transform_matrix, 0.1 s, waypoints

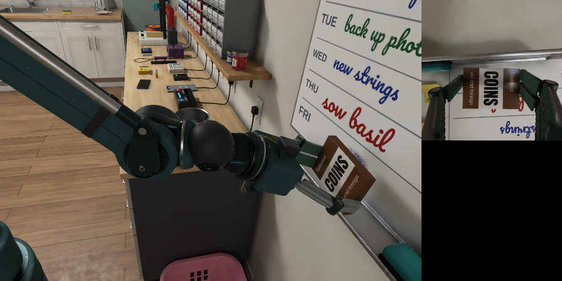R 510 -678 297, 65 -66 -38, 73 68 8, 139. Camera -29 -674 676, 73 42 -54, 52 -85 5
matrix: -0.211 0.731 0.649 0.510 0.331 0.678 -0.656 -0.678 -0.920 0.076 -0.385 0.297; gripper: 0.139

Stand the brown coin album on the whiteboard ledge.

matrix: -0.213 0.691 0.691 0.523 0.206 0.723 -0.659 -0.734 -0.955 0.002 -0.296 0.284; gripper: 0.130
